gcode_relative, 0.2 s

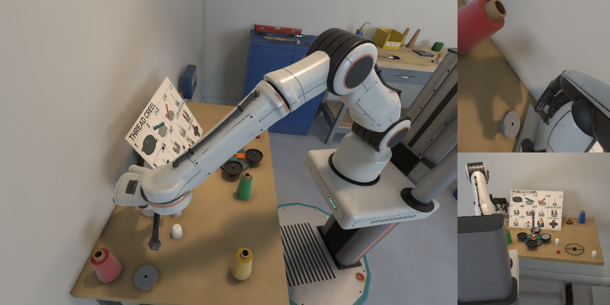R 758 6 70, -19 -47 -86, 94 -35 -1, 35, tips 22 28 163, 21 106 165, 9 62 105, -14 57 94, -30 55 84. Base. Camera 634 458 666, -18 -72 -66, -98 18 8

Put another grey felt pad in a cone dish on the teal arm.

G91 G1 X4.5 Y-4.6 Z-22.3 A-0.6 B-0.1 C-3.5 S34.8
